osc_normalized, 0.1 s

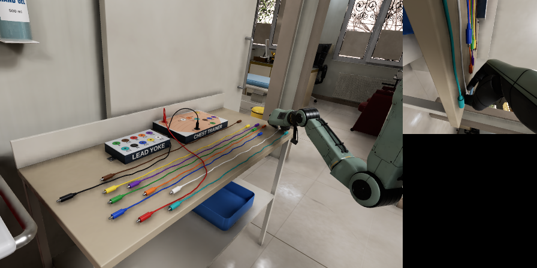R 602 -201 16, 38 -73 -57, 91 40 10, 5, tips 19 39 148, 21 74 150, 8 52 89, -13 48 79. Base. Camera -114 749 424, 76 -52 -40, -53 -85 9

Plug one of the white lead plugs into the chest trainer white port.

[0.004, -0.007, -0.005, 0.000, 0.000, 0.000, 0.84, 0.000, 0.000, 0.000, 0.000, 0.000, 0.000, 0.000, 0.000, 0.000, 0.000, 0.000, 0.000, 0.000, 0.000, 0.000]
